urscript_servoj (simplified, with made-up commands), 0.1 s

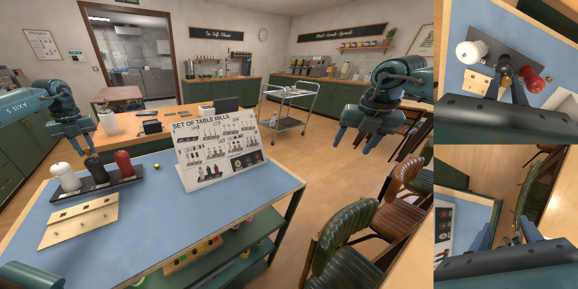R joints 114 41 -102 71 -82 93 50, 578 -303 1079, 16 -6 -98, -37 -93 0, 62. L joints 118 72 -111 65 -84 99 43, 447 574 1023, 1 -1 -100, 78 -63 1, 24. Torso joints 358. Base. Camera 118 19 1310, 84 18 -51, 21 -98 0
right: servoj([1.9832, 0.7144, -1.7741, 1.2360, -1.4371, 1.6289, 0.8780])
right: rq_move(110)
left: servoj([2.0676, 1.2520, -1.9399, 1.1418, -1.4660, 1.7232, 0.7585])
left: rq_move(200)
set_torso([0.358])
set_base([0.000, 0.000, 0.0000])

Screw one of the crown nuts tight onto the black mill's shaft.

left: servoj([2.0559, 1.2538, -1.9414, 1.1439, -1.4669, 1.7084, 0.7576])
left: rq_move(254)
